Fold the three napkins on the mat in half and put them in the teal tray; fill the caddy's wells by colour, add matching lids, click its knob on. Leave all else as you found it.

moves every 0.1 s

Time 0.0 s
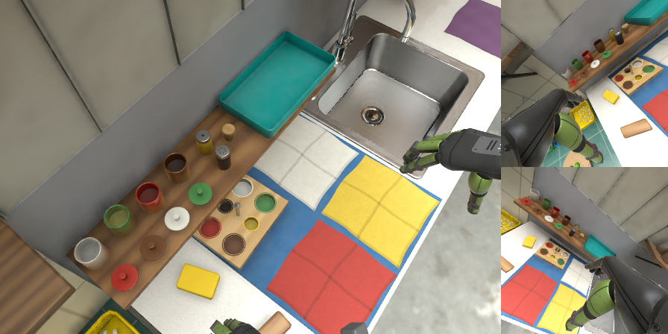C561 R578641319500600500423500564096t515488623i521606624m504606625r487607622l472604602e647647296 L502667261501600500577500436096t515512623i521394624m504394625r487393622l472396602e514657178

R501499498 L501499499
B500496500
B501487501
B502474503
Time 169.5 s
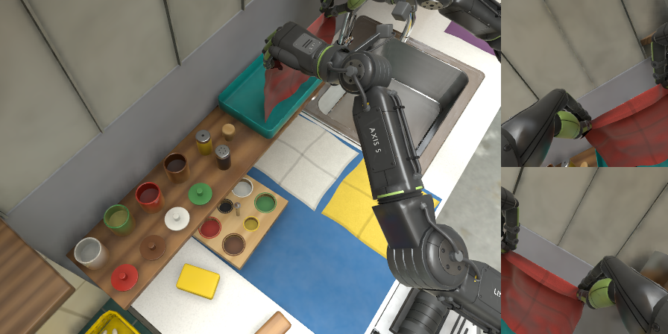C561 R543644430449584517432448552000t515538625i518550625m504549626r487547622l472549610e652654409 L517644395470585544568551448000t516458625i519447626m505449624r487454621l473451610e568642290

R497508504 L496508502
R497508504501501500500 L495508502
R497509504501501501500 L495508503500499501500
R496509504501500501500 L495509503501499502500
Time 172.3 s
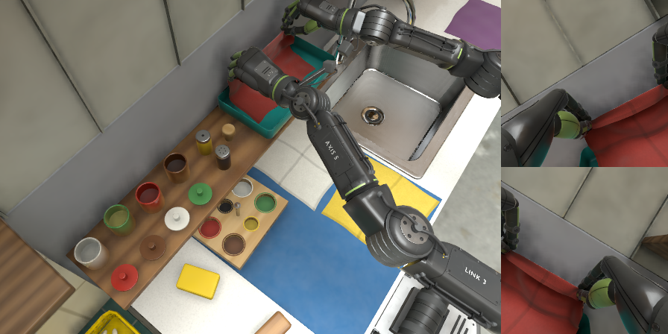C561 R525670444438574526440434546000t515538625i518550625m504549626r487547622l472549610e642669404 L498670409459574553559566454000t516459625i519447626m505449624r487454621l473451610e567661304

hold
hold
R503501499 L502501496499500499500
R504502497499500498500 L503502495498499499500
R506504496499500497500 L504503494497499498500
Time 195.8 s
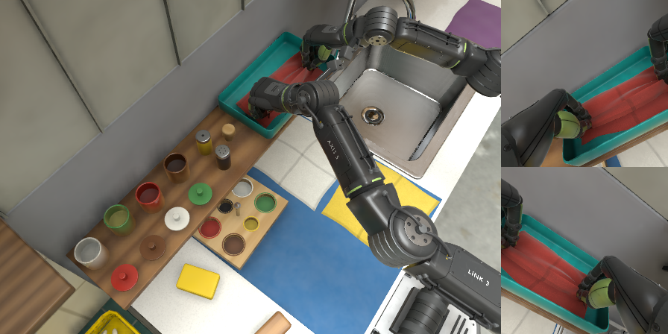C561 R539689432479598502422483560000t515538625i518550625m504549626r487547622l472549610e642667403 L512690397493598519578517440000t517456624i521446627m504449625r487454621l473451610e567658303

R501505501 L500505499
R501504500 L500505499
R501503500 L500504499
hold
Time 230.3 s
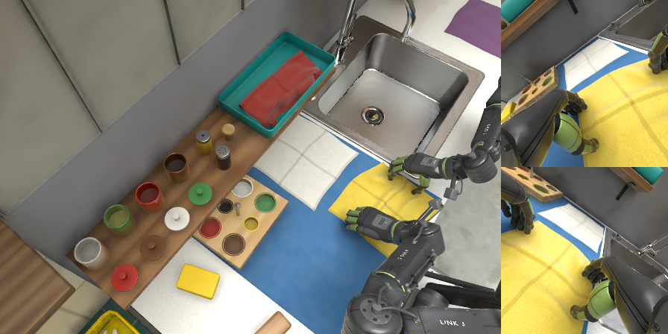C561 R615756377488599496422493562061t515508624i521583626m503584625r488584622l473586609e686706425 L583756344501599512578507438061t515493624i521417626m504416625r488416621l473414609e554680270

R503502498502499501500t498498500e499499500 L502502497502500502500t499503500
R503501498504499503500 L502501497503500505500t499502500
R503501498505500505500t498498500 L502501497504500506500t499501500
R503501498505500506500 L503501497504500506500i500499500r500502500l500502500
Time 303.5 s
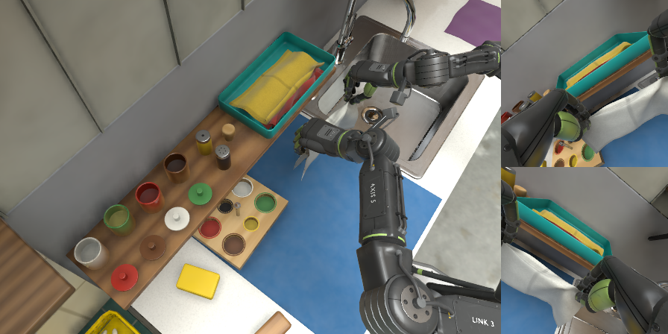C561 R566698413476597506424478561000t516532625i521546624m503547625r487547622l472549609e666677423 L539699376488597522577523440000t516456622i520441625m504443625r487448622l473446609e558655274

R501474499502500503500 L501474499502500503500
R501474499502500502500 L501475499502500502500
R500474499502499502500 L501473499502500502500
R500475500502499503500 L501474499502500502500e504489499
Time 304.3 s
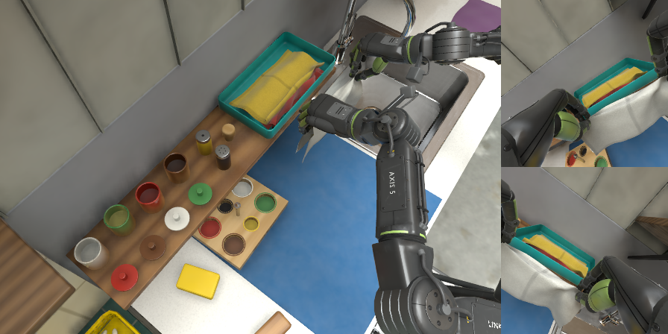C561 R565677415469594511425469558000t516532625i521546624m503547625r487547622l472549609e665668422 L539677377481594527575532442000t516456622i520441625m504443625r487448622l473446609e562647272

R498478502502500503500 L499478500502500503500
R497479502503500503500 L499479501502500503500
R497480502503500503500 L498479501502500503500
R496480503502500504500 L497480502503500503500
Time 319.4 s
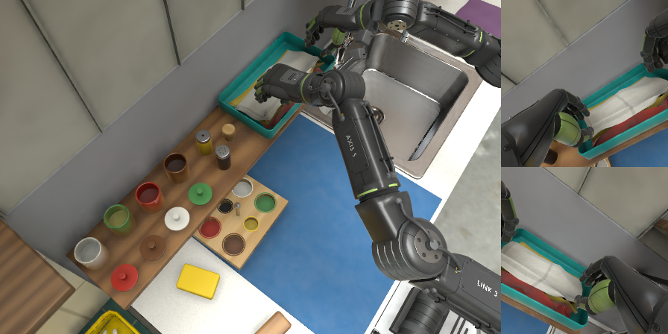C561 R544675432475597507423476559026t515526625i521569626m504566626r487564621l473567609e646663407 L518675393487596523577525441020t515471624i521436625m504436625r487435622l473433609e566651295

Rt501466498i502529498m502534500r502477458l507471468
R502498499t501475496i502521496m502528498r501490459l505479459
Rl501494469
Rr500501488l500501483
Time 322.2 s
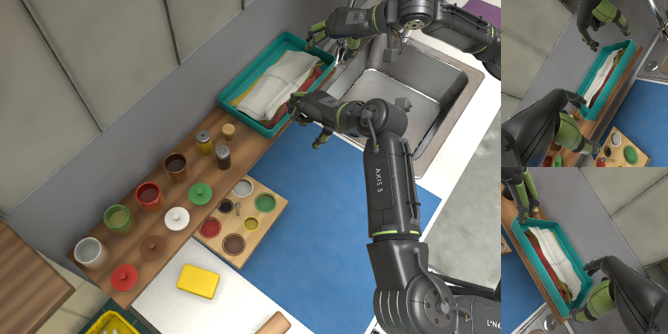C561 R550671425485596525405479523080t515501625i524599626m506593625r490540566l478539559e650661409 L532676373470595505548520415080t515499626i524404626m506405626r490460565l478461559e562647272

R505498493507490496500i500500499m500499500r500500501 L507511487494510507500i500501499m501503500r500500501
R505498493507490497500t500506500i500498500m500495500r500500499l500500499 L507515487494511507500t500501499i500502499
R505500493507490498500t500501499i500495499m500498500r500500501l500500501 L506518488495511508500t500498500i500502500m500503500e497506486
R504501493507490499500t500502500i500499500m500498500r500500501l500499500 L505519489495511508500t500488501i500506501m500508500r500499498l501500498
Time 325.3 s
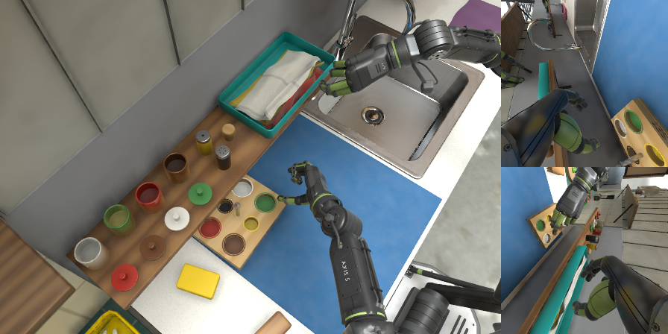C561 R551676408442562552433500425048t515515624i523578625m506578625r490540567l479539560e661672420 L526719358429562533458500409065t515493625i524414626m507414625r490460566l479461559e557669247

hold
L501499500
hold
B500502500
B500509500
B500518500
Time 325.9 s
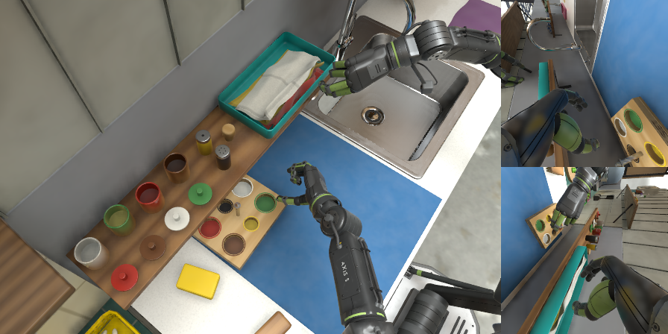C561 R551676407441562552433500425048t515515624i523578625m506578625r490540567l479539560e660672419 L525719357429562533458500409065t515493625i524414626m507414625r490460566l479461559e556669246

B500527500
B500536500
B500543499
B500549499
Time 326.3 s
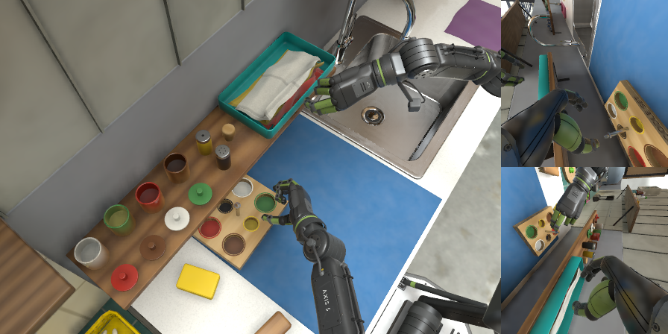C561 R540676393442562552433500425048t515515624i523578625m506578625r490540567l479539560e651672407 L514719343429562533458500409065t515493625i524414626m507414625r490460566l479461559e547669234

B499554499
B499556499
B500557499
B500557500
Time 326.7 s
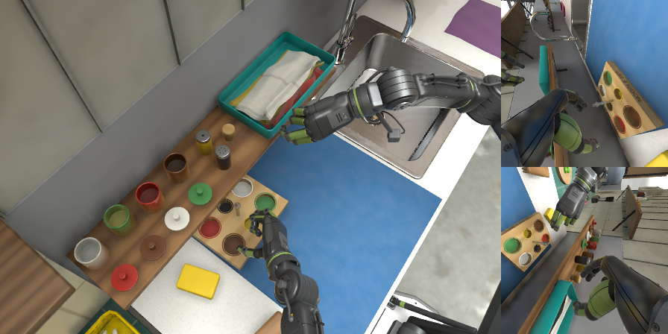C561 R525676373442562553433500426048t515515624i523578625m506578625r490540567l479539560e637672387 L499719323429562534458500409065t515493625i524414626m507414625r490460566l479461559e531669215

B499555500
B499552499
L503498501 B500547499
B500540499
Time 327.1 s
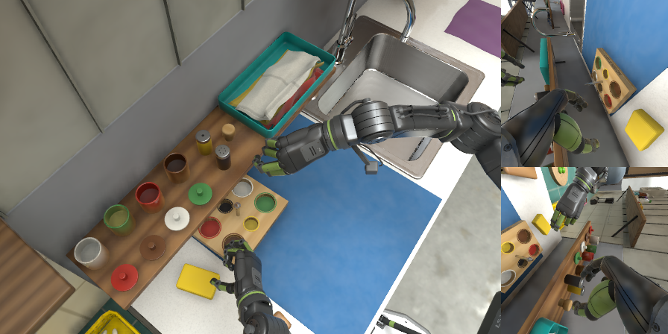C561 R511676355442562553433501426048t515515624i523578625m506578625r490540567l479539560e623672369 L486719305429562534457501410065t515493625i524414626m507414625r490460566l479461559e517669197

B500533500
B500525500
B500515500
B500506499
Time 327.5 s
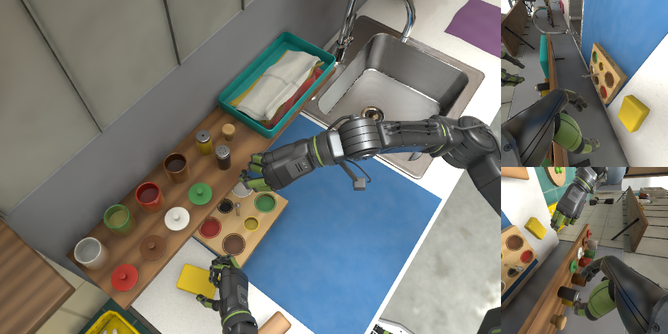C561 R505676348442562553433500426048t515515624i523578625m506578625r490540567l479539560e617672360 L480719298429562534457500410065t515493625i524414626m507414625r490460566l479461559e510669189

hold
hold
hold
hold
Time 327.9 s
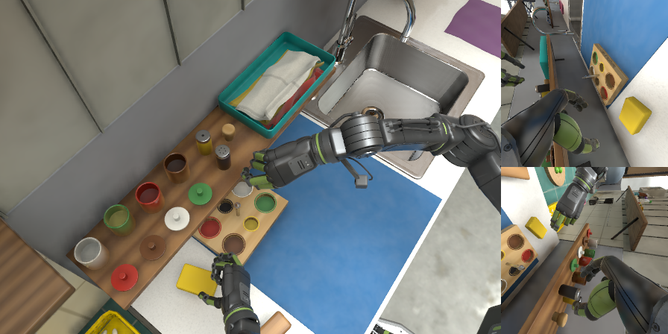C561 R507676350442562553433500426048t515515624i523578625m506578625r490540567l479539560e616672360 L481719300429562534457500410065t515493625i524414626m507414625r490460566l479461559e510669188

hold
hold
hold
hold
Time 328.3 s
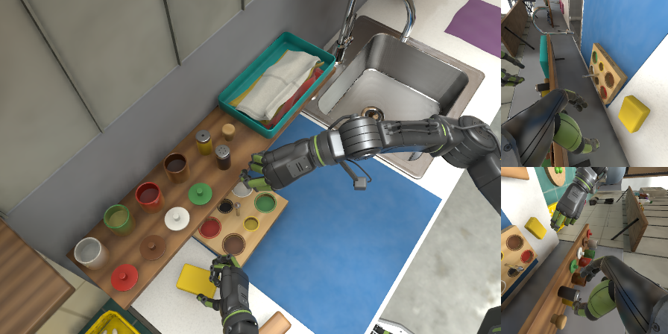C561 R506676349442562553433500426048t515515624i523578625m506578625r490540567l479539560e616672360 L480719299429562534457500410065t515493625i524414626m507414625r490460566l479461559e510669188

R499500502
R496502504
R491505505
R487506507
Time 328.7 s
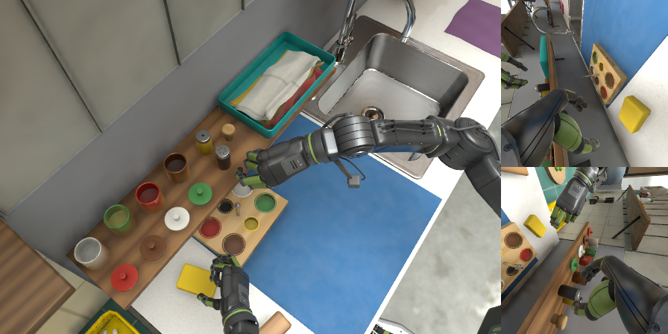C561 R503678351442562553433500426048t515515624i523578625m506578625r490540567l479539560e614672359 L480719299429562534457500410065t515493625i524414626m507414625r490460566l479461559e510669188

R485507508500499500500
R484507509
R486507510
R488505508
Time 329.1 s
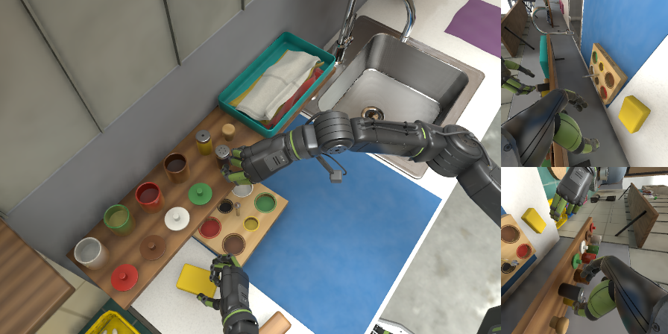C561 R495682355442562552433500425048t515515624i523578625m506578625r490540567l479539560e609674355 L480719299429562534457500410065t515493625i524414626m507414625r490460566l479461559e510669188

R490504507
R492503507
R493503507
R493502507
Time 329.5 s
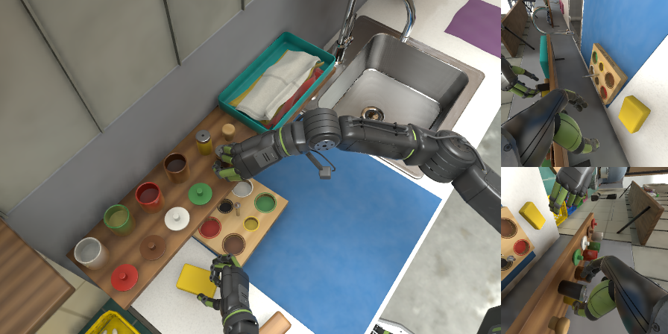C561 R491683358442562552433500425048t515515624i523578625m506578625r490540567l479539560e605675352 L480719299429562534457500410065t515493625i524414626m507414625r490460566l479461559e510669188

R494502506
R495502505
R497501504
R499500502
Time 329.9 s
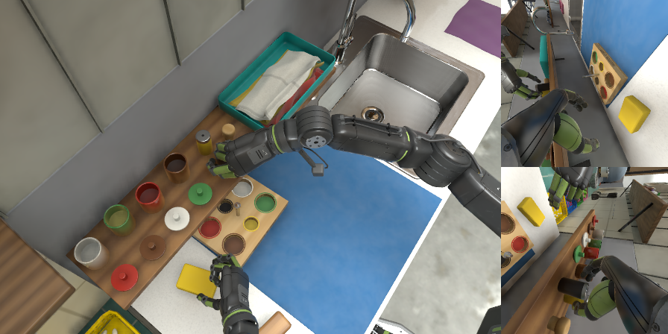C561 R488685360442562552433500425048t515515624i523578625m506578625r490540567l479539560e602675350 L480719299429562534457500410065t515493625i524414626m507414625r490460566l479461559e510669188

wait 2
R502499500
hold
Rt500501500
R501499501t500505500i500498500m500498500r500500499l500500499
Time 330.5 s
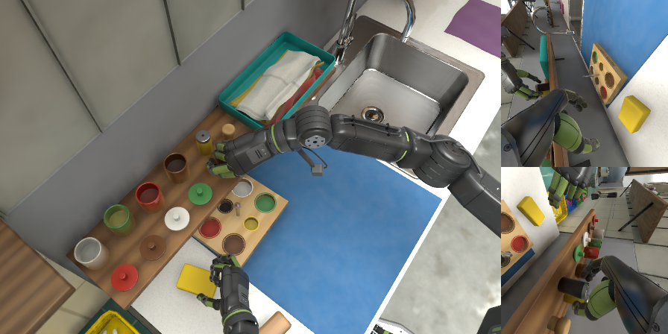C561 R487685361442562552433500425048t515516624i523578625m506578625r490540567l479539560e602675350 L480719299429562534457500410065t515493625i524414626m507414625r490460566l479461559e510669188

R500500501t500503500i500497500m500497500
R500500501t500504500i500498500m500498500
R500500501t500501500i500498500m500499500
Rt500505500i500498500m500498500
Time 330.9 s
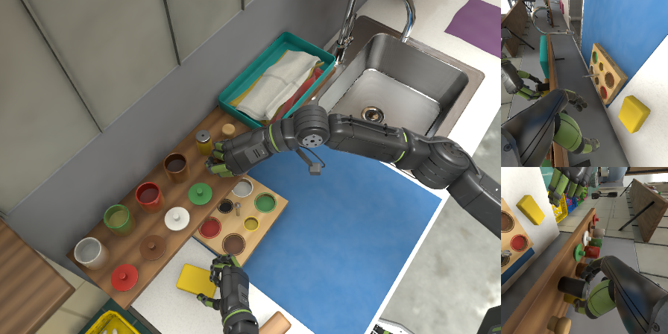C561 R486685361442562552433500425041t515519624i523575625m506575625r490540566l479539559e601675349 L480719299429562534457500410065t515493625i524414626m507414625r490460566l479461559e510669188

Rt500499500i500499500m500499500l500500501
Rt500504500i500496500m500495500
Rt500504500i500496500
Rt500504500i500496500m500495500
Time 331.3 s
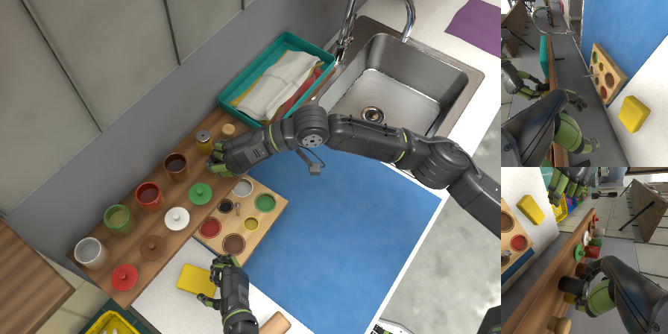C561 R487685361442562552433500425033t515523624i523571625m506571625r490540566l478539560e601675349 L480719299429562534457500410065t515493625i524414626m507414625r490460566l479461559e510669188

Rt500504500i500496500m500495500
Rt500499500i500496500m500495500
Rt500501500i500501500m499500500
Rt500507498i500499499m500499499l501500499
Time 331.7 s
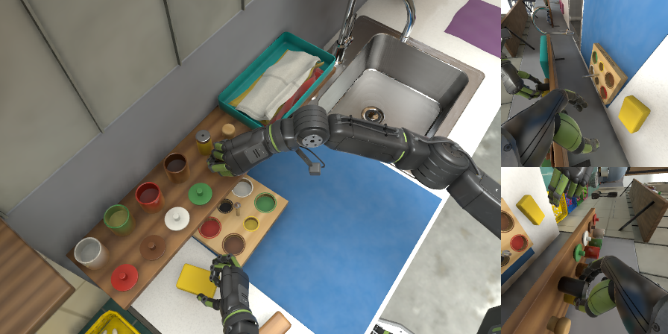C561 R486685361442562552433500425031t515523625i524570625m506568625r490540566l478539560e601675349 L480719299429562534457500410065t515493625i524414626m507414625r490460566l479461559e510669188

Rt501514497i500497499m500497498r500500497l501500497
Rt501515497i499493499m500494498
Rt501512497r500500497l501500497
Rt501512497i499492498m500493498r500500497l501500497
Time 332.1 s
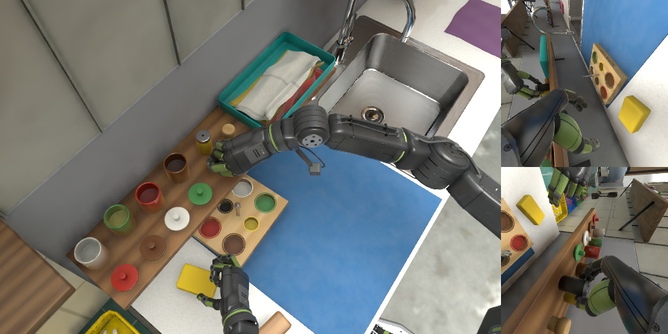C561 R487685361442562552433500425028t515526624i523570625m506568625r490540562l479539556e601675349 L480719299429562534457500410065t515493625i524414626m507414625r490460566l479461559e510669188

hold
Rr500500497l500500498
Ri499493499r500500497l500500498
hold
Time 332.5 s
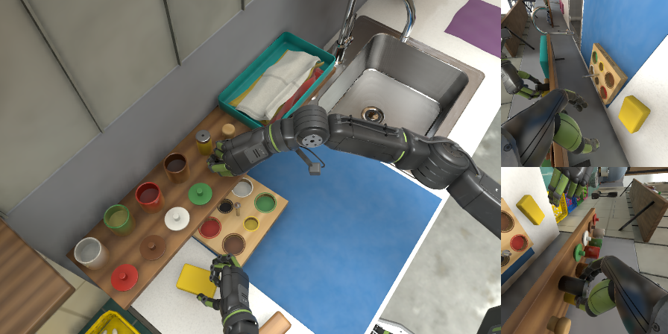C561 R486685361442562552433500425028t515526624i523570625m506568625r491540559l479539553e601675349 L480719299429562534457500410065t515493625i524414626m507414625r490460566l479461559e510669188

Rr500501498l500501498
hold
hold
R503499501r499501499l500501499
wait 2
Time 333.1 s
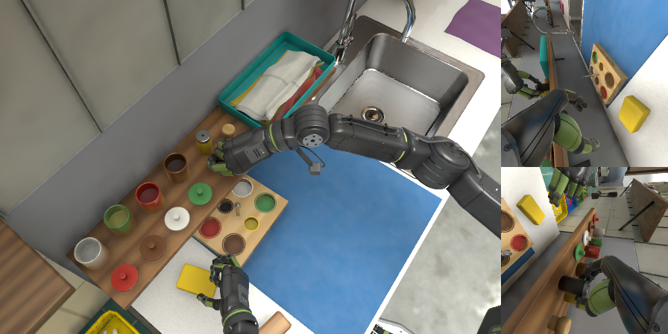C561 R487685361442562552433500425028t515526624i523570625m506568625r490541557l478541551e601675349 L480719299429562534457500410065t515493625i524414626m507414625r490460566l479461559e510669188

Rr500502499l500501499
hold
R502498500
R502496499
R503493499
R504491499
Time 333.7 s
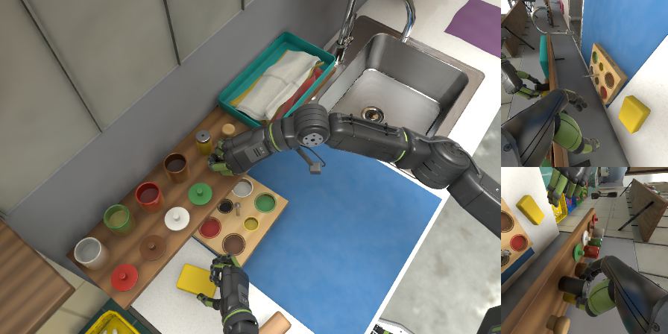C561 R487684361442562552433500425028t515526624i523570625m506568625r490543556l478542551e601674349 L480719299429562534457500410065t515493625i524414626m507414625r490460566l479461559e510669188

R504491499
R504491498
R505492497
R507494495
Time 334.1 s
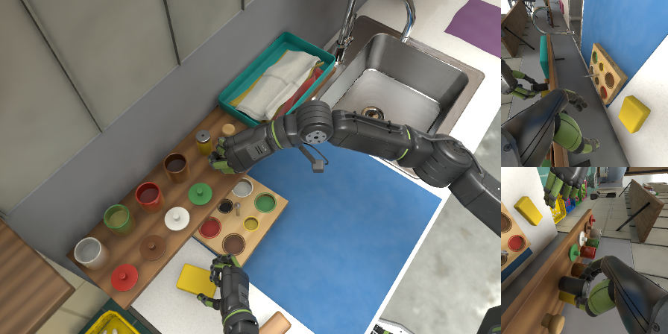C561 R488681360442562552433500425028t515526624i523570625m506568625r490543556l478542551e601673349 L480719299429562534457500410065t515493625i524414626m507414625r490460566l479461559e510669188

R510496492
R513496489e510497508
R515496487500499500500e512497509
R516496485e511501508
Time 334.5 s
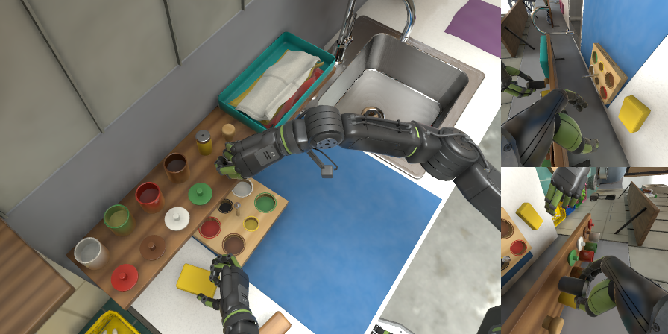C561 R492679356441562552434500425028t515526624i523570625m506568625r490543556l478542551e606672353 L480719299429562534457500410065t515493625i524414626m507414625r490460566l479461559e510669188

R516498485500499500500
R515498485
R514501486500499500500
R513505485
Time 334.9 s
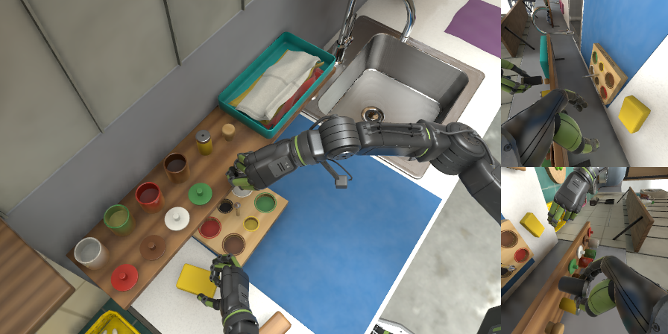C561 R498679349440562551435500424028t515526624i523570625m506568625r490543556l478542551e610673356 L480719299429562534457500410065t515493625i524414626m507414625r490460566l479461559e510669188

R512511485500499500500
R511516484500498501500
R509520486501498501500
R507522488501498501500
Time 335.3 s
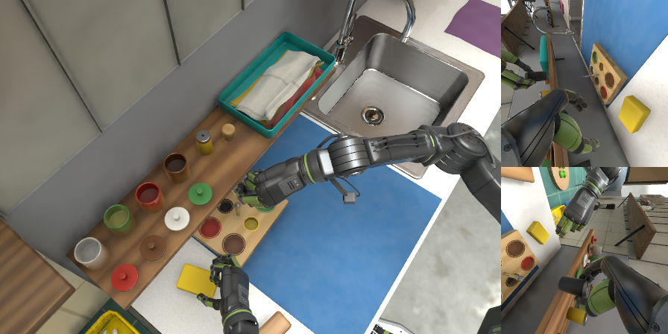C561 R502686343439561551437500423028t515526624i523570625m506568625r490543556l478542551e614677359 L480719299429562534457500410065t515493625i524414626m507414625r490460566l479461559e510669188

R503524491501499502500
R499525494501499502500
R497526496501499502500
R497528496502499502500
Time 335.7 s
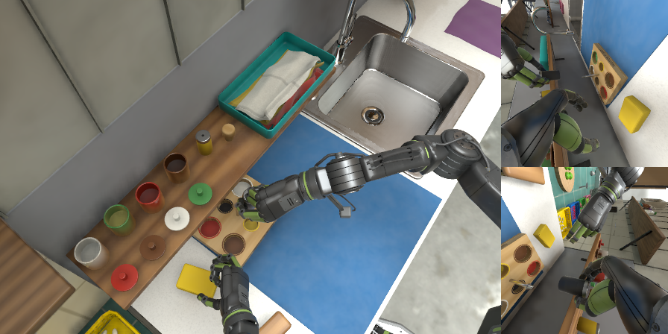C561 R501698340436558551438500422028t515526624i523570625m506568625r490543556l478542551e615685359 L480719299429562534457500410065t515493625i524414626m507414625r490460566l479461559e510669188

R497530496502499502500
R496529496502498503500
R496526498e499514497
R497522499501499501500e498510497
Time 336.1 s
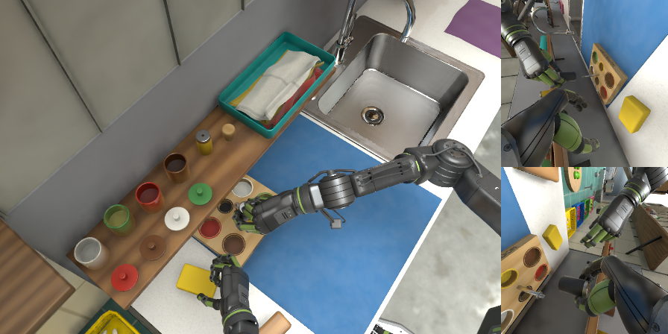C561 R499711338434555551439500420028t515526624i523570625m506568625r490543556l478542551e615692358 L480719299429562534457500410065t515493625i524414626m507414625r490460566l479461559e510669188

R496518500e497510496
R495514501500500501500e496507496
R494511502500499501500e495504496
R492511504
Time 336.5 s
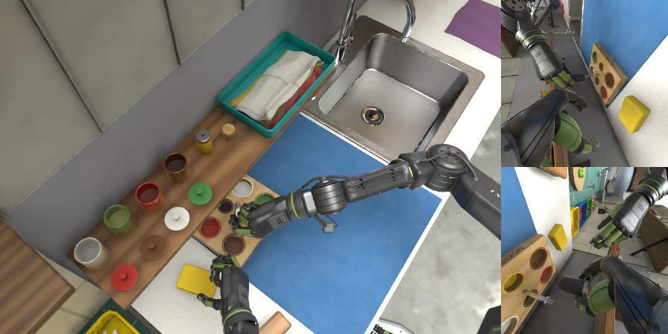C561 R496718339433554551440500420028t515526624i523570625m506568625r490543556l478542551e613695357 L480719299429562534457500410065t515493625i524414626m507414625r490460566l479461559e510669188

R491510506
R491508507
R491507506500499500500
R492506506
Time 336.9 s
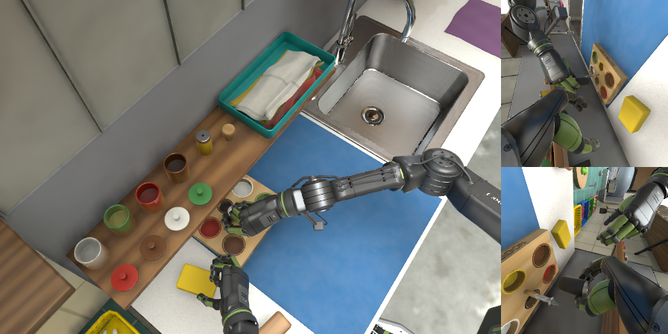C561 R491723341432554550441500419028t515526624i523570625m506568625r490543556l478542551e610696354 L480719299429562534457500410065t515493625i524414626m507414625r490460566l479461559e510669188

R494504505
R496501503t500512497
R499500502
hold
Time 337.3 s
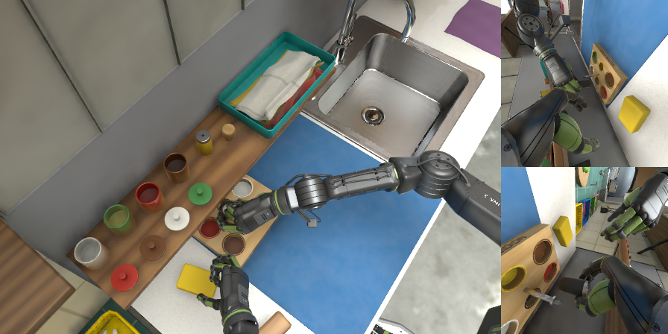C561 R488724343432554550441500419028t515526624i523570625m506568625r490543556l478542551e608696353 L480719299429562534457500410065t515493625i524414626m507414625r490460566l479461559e510669188

hold
hold
R500500502
R499501505
R498502508
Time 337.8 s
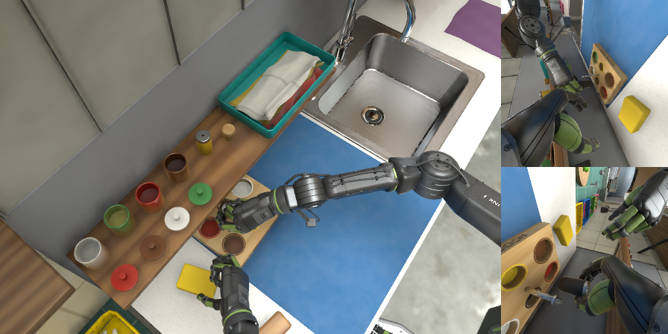C561 R488725344432554550441500419028t515526624i523570625m506568625r490543556l478542551e608696353 L480719299429562534457500410065t515493625i524414626m507414625r490460566l479461559e510669188

R496503510
R495504512
R496505512
R497506511
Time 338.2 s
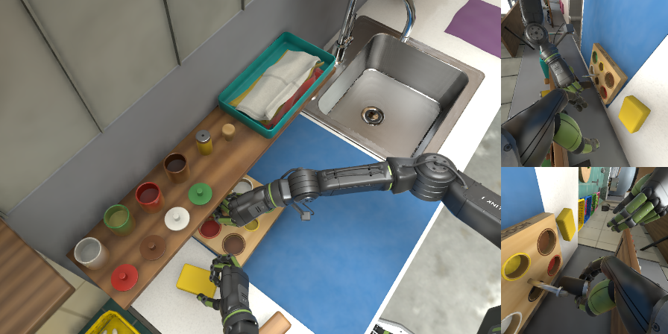C561 R485727350432554550441500419028t515526624i523570625m506568625r490543556l478542551e606696351 L480719299429562534457500410065t515493625i524414626m507414625r490460566l479461559e510669188

R498505509499500500500
R500504507
R501504506500500499500
R502504505
